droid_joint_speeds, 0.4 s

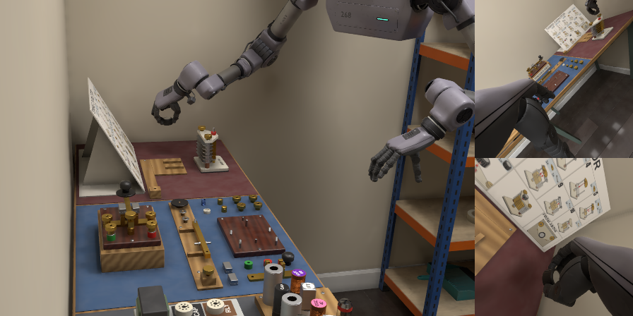R joints -16 39 94 -5 -77 51, 308 -606 122, -38 -26 -89, 66 -75 -6, 26, tips 15 26 124, 22 67 125, 5 68 125, -12 43 55, -28 40 51. L joints -17 37 127 56 -68 -30, 368 288 188, 3 -4 -100, -64 77 -5, 96, tips 15 12 123, 26 -105 124, 5 -106 125, -16 -106 122, -40 -102 103. Torso joints 564. Base. Camera 1701 851 721, -73 -59 -34, -64 76 5

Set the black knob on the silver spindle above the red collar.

[-0.04, -0.46, 0.66, -0.46, -0.58, -0.18, 0.89, -0.003, -0.018, 0.008, 0.000, 0.009, 0.003, 0.000, 0.009, 0.004, 0.000, 0.000, 0.000, 0.000, 0.000, 0.000, 0.00, 0.00, 0.00, 0.00, 0.00, 0.00, 0.00, 0.000, 0.000, 0.000, 0.000, 0.000, 0.000, 0.000, 0.000, 0.000, 0.000, 0.000, 0.000, 0.000, 0.000, 0.000, 0.000, 0.000, 0.000, 0.000]
